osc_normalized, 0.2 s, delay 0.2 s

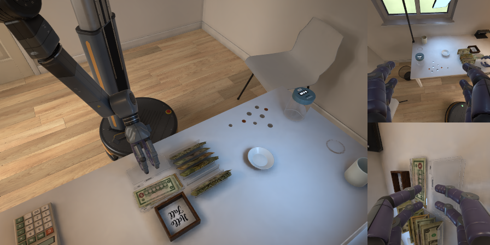R 376 -618 48, 47 -48 -74, -53 53 -67, 28, tips 22 -24 175, 22 24 175, -22 24 175, -22 -24 175. L 660 71 520, 48 -58 -66, -78 -63 -1, 151, tips 22 88 176, 22 -88 176, -22 -88 176, -22 88 176. Camera 618 -1035 836, -16 64 -75, 97 25 1

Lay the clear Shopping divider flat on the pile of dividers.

[-0.010, 0.003, -0.030, 0.000, 0.000, 0.000, 0.60, 0.000, 0.000, 0.000, 0.000, 0.000, 0.000, 0.000, 0.000, 0.000, 0.000, 0.000, 0.000, 0.000, 0.000, 0.000, 0.000, 0.000, 0.000, -1.00, 0.000, 0.000, 0.000, 0.000, 0.000, 0.000, 0.000, 0.000, 0.000, 0.000, 0.000, 0.000]
